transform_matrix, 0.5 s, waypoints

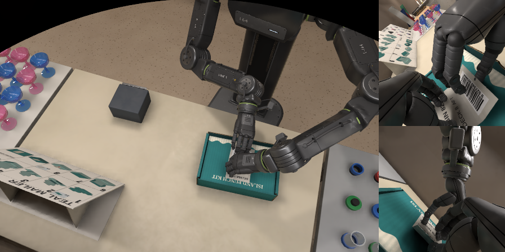R 537 154 106, 54 14 -83, 76 34 55, 18, tips 13 22 104, 17 53 104, 4 53 105, -10 51 102, -23 53 92. L 590 171 89, -1 -1 -100, -32 95 0, 30, tips 13 -18 105, 18 -61 105, 4 -60 105, -10 -62 103, -23 -63 92. Base. Camera 942 211 942, -41 -26 -87, -51 86 -2
right matrix: -0.358 0.760 0.542 0.537 0.930 0.339 0.138 0.154 -0.079 0.554 -0.829 0.106; gripper: 0.018; thumb: 0.013 0.022 0.104; index: 0.017 0.053 0.104; middle: 0.004 0.053 0.105; ring: -0.010 0.051 0.102; little: -0.023 0.053 0.092
left matrix: -0.948 -0.317 -0.008 0.590 -0.317 0.948 -0.008 0.171 0.011 -0.005 -1.000 0.089; gripper: 0.030; thumb: 0.013 -0.018 0.105; index: 0.018 -0.061 0.105; middle: 0.004 -0.060 0.105; ring: -0.010 -0.062 0.103; little: -0.023 -0.063 0.092
base: 0.000 0.000 0.000

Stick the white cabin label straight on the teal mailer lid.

right matrix: -0.361 0.771 0.524 0.524 0.929 0.345 0.131 0.150 -0.080 0.534 -0.841 0.107; thumb: 0.013 0.024 0.104; index: 0.017 0.053 0.105; middle: 0.004 0.054 0.105; ring: -0.010 0.055 0.102; little: -0.023 0.057 0.092
left matrix: -0.949 -0.316 -0.008 0.590 -0.316 0.949 -0.014 0.173 0.012 -0.011 -1.000 0.079; gripper: 0.036; thumb: 0.011 -0.013 0.105; index: 0.018 -0.062 0.105; middle: 0.003 -0.062 0.106
base: 0.000 0.000 -0.001
